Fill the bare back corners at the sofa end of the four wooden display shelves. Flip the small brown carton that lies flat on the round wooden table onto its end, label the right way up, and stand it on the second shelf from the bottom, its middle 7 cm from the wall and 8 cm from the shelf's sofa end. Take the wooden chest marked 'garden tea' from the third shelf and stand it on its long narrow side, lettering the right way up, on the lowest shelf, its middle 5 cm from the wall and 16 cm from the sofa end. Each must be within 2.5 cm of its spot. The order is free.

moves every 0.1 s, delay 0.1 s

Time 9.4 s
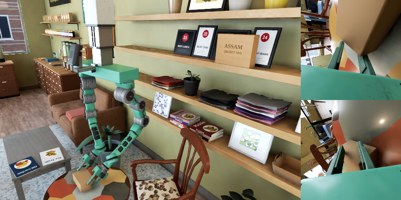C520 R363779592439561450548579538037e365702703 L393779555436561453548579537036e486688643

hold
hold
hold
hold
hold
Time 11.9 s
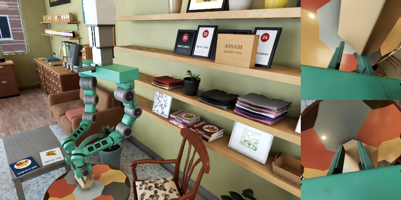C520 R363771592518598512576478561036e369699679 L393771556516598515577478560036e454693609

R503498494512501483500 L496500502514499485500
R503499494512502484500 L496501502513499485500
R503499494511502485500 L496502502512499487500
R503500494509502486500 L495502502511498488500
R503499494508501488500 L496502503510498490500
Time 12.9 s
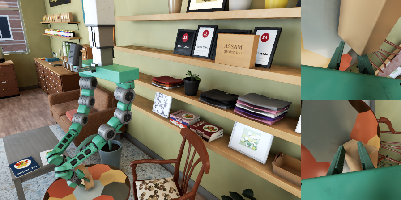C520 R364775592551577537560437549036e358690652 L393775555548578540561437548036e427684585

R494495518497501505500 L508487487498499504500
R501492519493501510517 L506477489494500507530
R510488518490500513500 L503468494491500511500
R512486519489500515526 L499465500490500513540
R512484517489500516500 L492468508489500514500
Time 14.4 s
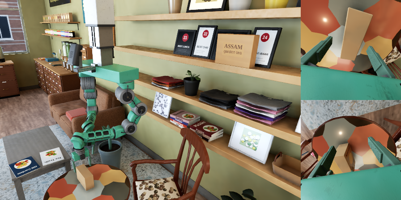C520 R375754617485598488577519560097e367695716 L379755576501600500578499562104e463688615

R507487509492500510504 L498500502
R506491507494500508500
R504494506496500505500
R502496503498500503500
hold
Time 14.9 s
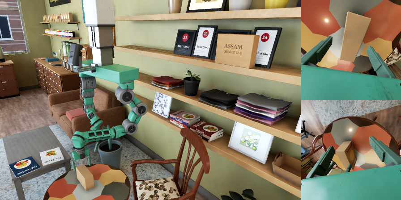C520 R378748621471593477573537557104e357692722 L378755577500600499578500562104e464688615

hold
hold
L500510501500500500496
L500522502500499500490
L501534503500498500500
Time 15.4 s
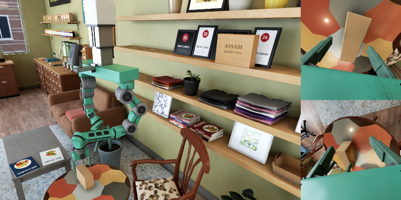C520 R378748621470593476573538557104e357692722 L378757577500600500578500562104e464688615

L500539503500498501486
L500539503
L500533502500499501493
L500527501
L500523500500499500497
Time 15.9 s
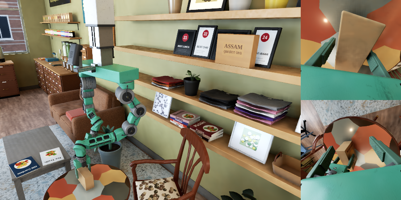C520 R378748621470593477573538557104e357692722 L378775578500600500577500564086e464691615

L500519500
L500515500
L500509500
hold
hold
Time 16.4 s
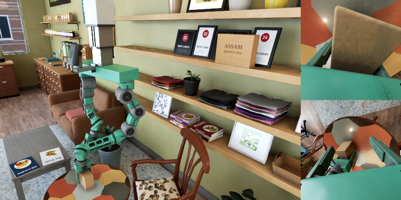C520 R378748621470593477573538557104e357692722 L378782578500600500576500565083e462693614

L500499501500500500478
hold
L500500500
hold
hold
hold
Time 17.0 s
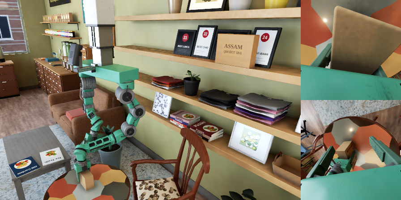C520 R378748621470593477573538557104e357692722 L378782578500600500576500565069e462693614

R500500500
R500500500
L499499500500500500495
hold
hold
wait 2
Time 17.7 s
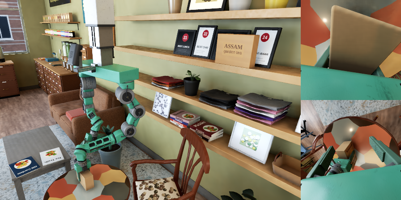C520 R378748621471593477573538557104e357692722 L378783579500600500576500564065e462693614

hold
hold
R490492499501499503500 L499490499
R480482497502499506500 L499481499
R468471495504500508500 L498470499500499501500
R459465493505500510500 L498463499500499501500
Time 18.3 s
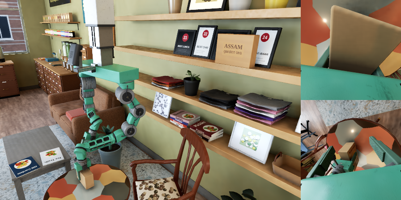C520 R373743621466591478570540558104e358692722 L378779579500600500576500565064e463692614

R454460494505500511500 L497461500501499502500
R454457495505500512500 L495462500502498503500
R454455496506500512500 L493466501504496505500
R454455497506501512500 L491469502506494507500
R454455498506501512500 L490472502507493508500
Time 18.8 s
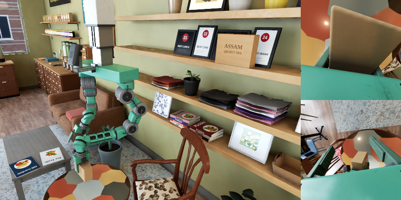C520 R351723618450586486562547563104e365691718 L377762579494600505573502568064e466689616

R454454498506501512500 L488472503508492509500
R456454499506500511500 L488472502508492510500
R457452499506501511500 L488471502508492510500
R458451500507501511500 L489470502507493510500
R459450500507501511500e504489476 L489468502507493510500e503498503
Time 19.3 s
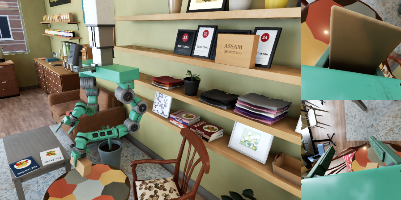C520 R329700618435576495554551567104e370689709 L371749581476596516563503578064e468687618

R460450501507501511500 L489467501508493511500
R461450502507501511500 L490465501508493511500
R462449503508502510500 L491463501508494511500
R464447504508502510500 L491460501507494511500
R465446505508502510500 L491459500507494511500
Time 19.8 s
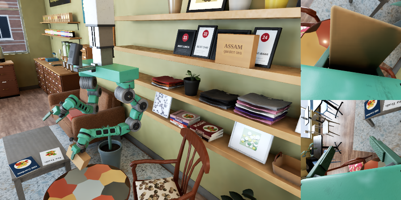C520 R310675619423564505547550572104e371684697 L366733582456586525553503585064e470686621

R467445505508502509500 L493459500508494511500e503502506
R469444506509503509500e492483472 L494457500508495512500e502506506
R470443506509503508500e491481473 L495455499508495513500e501507506
R471444507509503508500 L496453500507496512500
R472443508510503507500e487486467 L498452501507496512500
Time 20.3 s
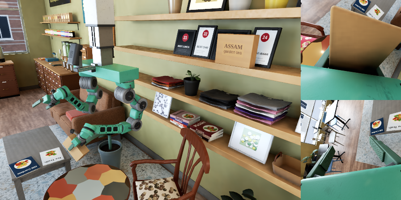C520 R294648621416551517543546578104e368677682 L363712582437571530544501590064e472686624

R475443509510503507500e486486467 L499451501507496512500e501501506
R476442509510504507500e484484467 L500451501507496512500e500502507
R477442510510504506500e483480469 L501451501507497512500e499504505
R478441510510504506500e482479468 L502451502506498512500e499502505
R480440510510504505500e481478469 L504451502506498512500e499501506
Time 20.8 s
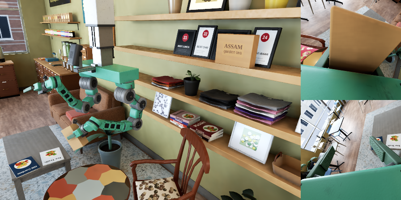C520 R282620626413538531544536582104e361668666 L363689583422553533538499593064e472687628

R481441510510504505500e481474472 L506451503505498512500e499501506
R482440511510505505500e482470476 L507451504505499512500e498503505
R482441511510505504500e483468480 L508453505505499512500e498502505
R483440512510504504500e483467481 L509453506505499511500e498501505
R484440512510504504500 L510453506504500511500e497503503
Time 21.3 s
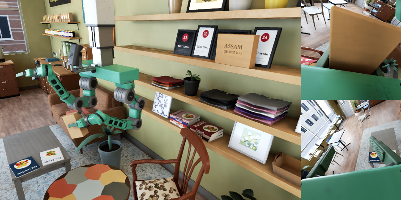C520 R272590632414525544549525583104e351654652 L366665585412533534535498594064e472688631

R485441511511504504500 L511454507504500511500e496504502
R485440511511505503500 L512454508504501511500
R486440511510504503500 L512456509504501510500
R487440512510504503500 L513458510503501510500
R488442512510504503500 L512463509502501509500
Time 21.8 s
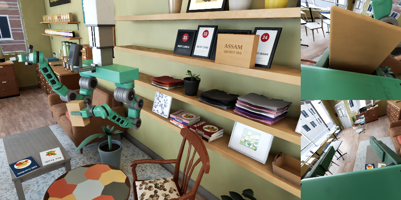C520 R265560638417513554555512582104e343636645 L372643589408514536536498593064e470688633

R488445511510504502500 L511468509502501508500
R490451509509503502500 L509472508502501507500
R492460508508502502500 L508477506502501506500
R494472505506501501500 L507481505501501504500
R496480503504501501500 L505486504501501503500
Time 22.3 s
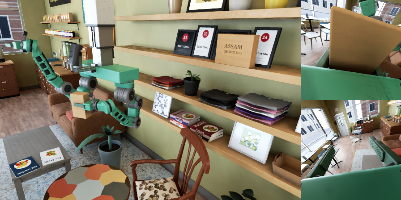C520 R260536643420502560560502580104e337618643 L377630593407502538538500593064e470687635

R498489501 L502491503
R499496500 L501496501
hold
hold
hold
R500500500 B500500502
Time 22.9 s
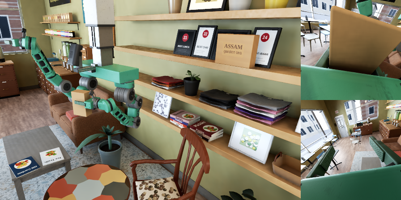C520 R259532644421500561561500579104e336615643 L378627594408500538538500592064e469687635

B499500509
B498500519
B498501529
B498502538
B497502548
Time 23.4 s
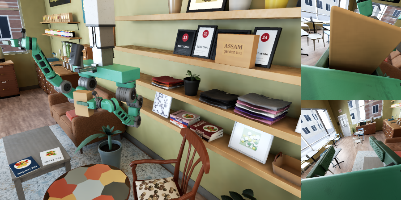C520 R261532634417500555555500583104e337615639 L383627593405500532532500595064e470687638

B497502556
B496502562
B496502568
B496502574
B495502578
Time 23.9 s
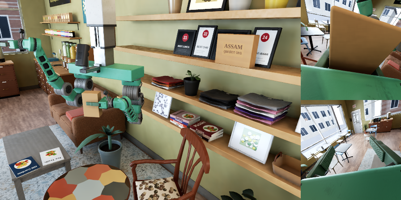C520 R271532601406500535535500594104e344615624 L399627588400500510510500600064e474687651

B495503580
B495503582
B495503581
B495502579
B495502577
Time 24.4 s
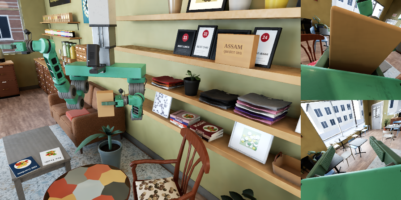C520 R295532562400500506506500600104e358615605 L422627587402500480480500598064e474687670

B496502573
B496503568
B496502562
B496502556
B497501547
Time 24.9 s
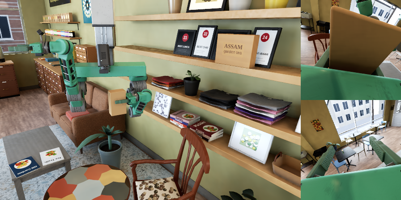C520 R325532535402500480480500598104e375615593 L440627592410500456456500590064e470687687

B498501537
B499501528
B499501518
B499501509
B500500506
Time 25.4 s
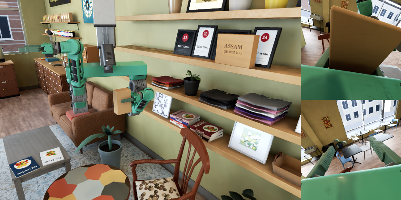C520 R340532526405500469469500595104e384615589 L448627596416500446446500584064e466687694

B500501511
B500502522
B500502532
B500503542
B500504551
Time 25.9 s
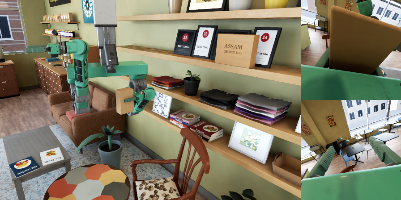C520 R350532521407500462462500593104e389615587 L453627598420500440440500580064e464687697

B499504559
B499504566
B499505572
B500506576
B500506578
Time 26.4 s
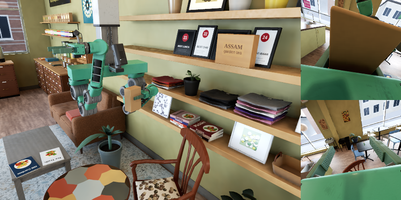C520 R387532509419500441441500581104e408615582 L469627609437500422422500563064e456687707

B499505580
B499505582
B499506580
B499506578
B499505574
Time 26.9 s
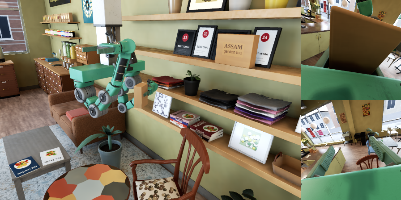C520 R436532507440500420420500560104e434615583 L484627626463500407407500537064e443687716

B499505570
B500505564
B500504557
B500503550
B500503540
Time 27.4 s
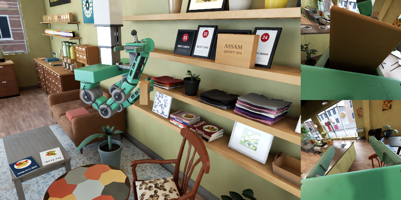C520 R474532516461500408408500539104e455615590 L492627644486500401401500514064e430687721

B500502531
B500501521
B500501511
B500501507
B501502514
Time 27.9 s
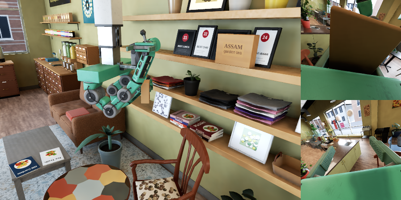C520 R487532522469500405405500531104e463615594 L494627650495500400400500505064e425687722

B503505529
B505507545
B507509557
B508511566
B508512572
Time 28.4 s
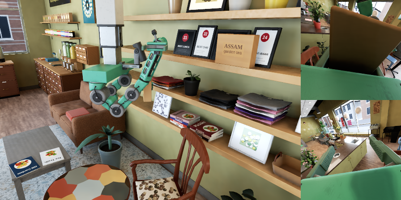C520 R511532534484500401401500516104e474615601 L499627662510500400400500490064e421687723

B508512574
B507512571
B507511566
B506509559
B505507548
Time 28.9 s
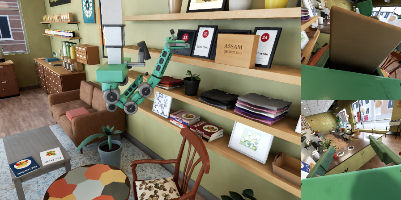C520 R548532565510500400400500490104e495615620 L503627686535500406406500465064e412687724

B504505534
B502503519
B501501509
B502501512
B505502526
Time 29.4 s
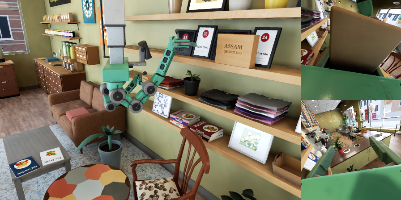C520 R559532578519500402402500481104e502615629 L503627694544500410410500456064e408687723

B508504542
B510505555
B512506565
B513507570
B513507572
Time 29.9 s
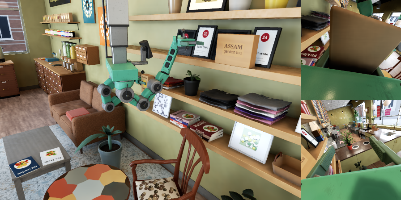C520 R580532605537500407407500463104e513615643 L502627708560500420420500440064e404687720

B512507572
B512506567
B510505559
B509504548
B506503534
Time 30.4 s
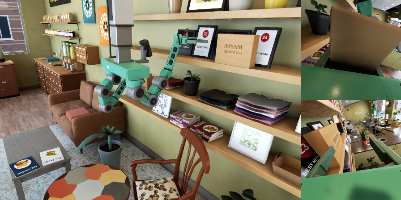C520 R598532647559500419419500441104e524615667 L498627728578500437437500422064e399687715

B503502520
hold
hold
hold
hold
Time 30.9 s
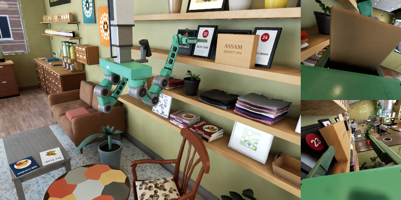C520 R600532655563500422422500437104e526615674 L496627731581500441441500419064e398687713

hold
R512500501
R525500503500501500500
R540499504
R546499504500501500500
R545499504500501500500
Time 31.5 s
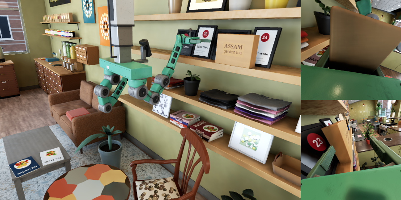C520 R609532656562500421421500438104e529611674 L496627731581500441441500419064e398687713

R539500504
R530499504
R521500503
R511500502
R505500501500500500500
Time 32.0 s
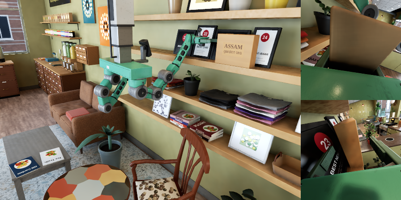C520 R626532658561500421421500439104e535602672 L496627731581500441441500419064e398687713

hold
hold
hold
R506499491
R514499480500500500493
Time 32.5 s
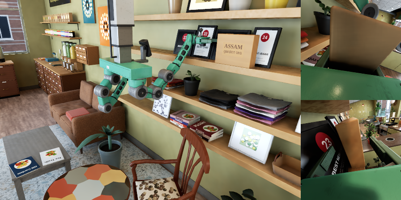C520 R627532658561500421421500439104e536601672 L496627731581500441441500419064e398687713

R522499469
R526499464500500500490
R525499465
R522499470500500500494
R518499477
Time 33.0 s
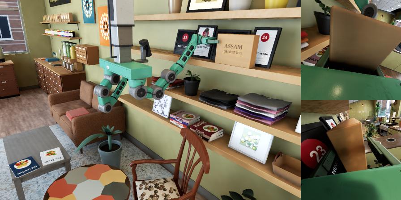C520 R637531644560500420420500440094e541600665 L496627731581500441441500419064e398687713

R515499481500499500497
R512500485
R509500488
R506500493
hold
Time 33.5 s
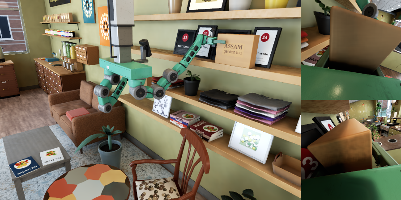C520 R644531635561500421421500439087e544598660 L496627731581500441441500419064e398687713

hold
R500500501500500500463
hold
hold
hold
hold
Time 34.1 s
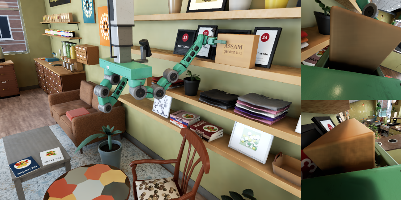C520 R645531634561500421421500439084e544598660 L496627731581500441441500419064e398687713

hold
hold
hold
hold
hold
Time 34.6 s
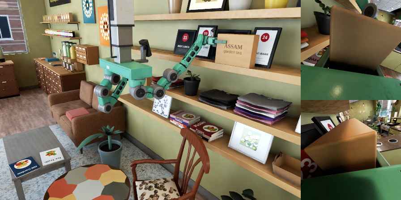C520 R645531634561500421421500439070e544598660 L496627731581500441441500419064e398687713

hold
hold
R498491499
R495484497
R482481490500501499500e499501499 Le501499501
R469486484
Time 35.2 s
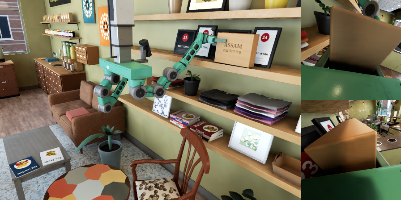C520 R644528633561502421421500439069e544595660 L496627731581500441441500419064e398687713

R458494479
R452497476
R452503478498500498500
R455511484498499498500
R459521493499498499500
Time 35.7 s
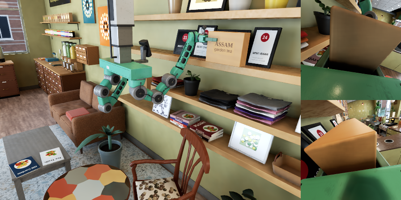C520 R623528623561501421421500439069e542608658 L496627731581500441441500419064e398687713

R463529500499498499500
R468538507499498499500
R470544511498497498500
R471547514499497499500
R471548514499497499500
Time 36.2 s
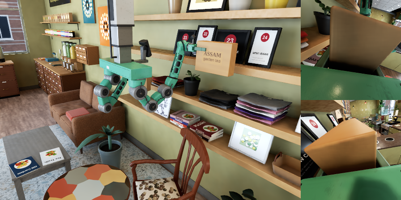C520 R606546625565501424424500435069e534630659 L496627731581500441441500419064e398687713

R472548515499497499500
R472547515499496498500e464551497 Le500499500
R471547514499496499500
R471547514499497499500
R472547514499497499500
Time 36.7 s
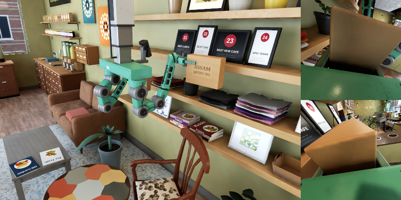C520 R591570632570501429429500430069e519654659 L496627731581500441441500419064e398687713

R473548515499497499500
R471548514499496499500
R471548515499496498500
R471548514499496498500
R472548514499497499500
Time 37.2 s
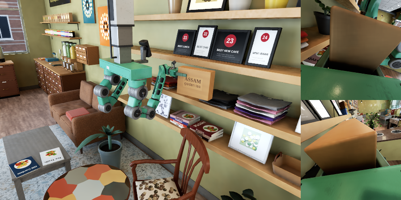C520 R577594640575501433433501425069e500675652 L496627731581500441441500419064e398687713

R472547514498497499500
R472547515498497499500
R473545514499497498500e464514454
R474543513499497498500e470509455 Le499498499
R478537511499497498500
